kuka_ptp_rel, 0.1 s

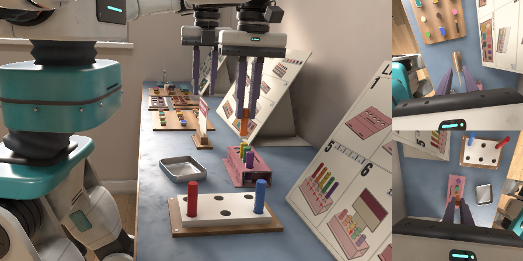R joints 93 16 -85 95 -87 96 -20, 430 -21 139, -1 -1 -100, -99 -14 1, 15. L joints 104 51 -93 129 -79 90 -4, 336 179 149, 0 0 -100, 99 14 0, 32. Torso joints 330. Base. Camera 347 -691 293, -3 96 -29, 100 4 4

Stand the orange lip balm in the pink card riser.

R: PTP_REL {A1 -1.34, A2 -0.42, A3 -0.96, A4 -0.20, A5 -1.34, A6 -1.25, A7 0.09}
R: GRIP(0.0)
L: PTP_REL {A1 0.02, A2 -0.17, A3 0.00, A4 -0.08, A5 0.03, A6 0.03, A7 0.09}
